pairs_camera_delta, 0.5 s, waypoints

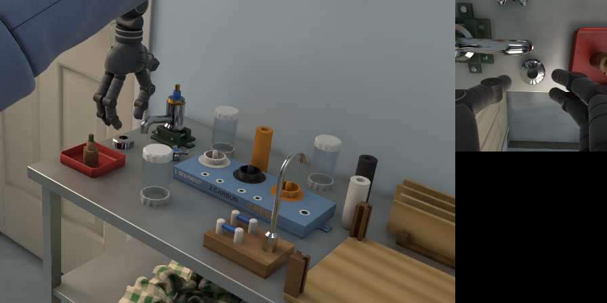R -237 -85 1400, -11 90 42, -62 27 -74, 56, tips 0 -40 176, 15 39 178, -15 39 178. Camera 1425, 11 -90 -42

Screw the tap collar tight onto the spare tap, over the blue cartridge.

position x=-8 y=+48 z=+22 rotation rx=+0.4 ry=-0.9 rz=-0.3 grip=-1 thumb thumb_x=+0 thumb_y=+0 thumb_z=+0 index index_x=+0 index_y=+1 index_z=+0 middle middle_x=+0 middle_y=+0 middle_z=+0
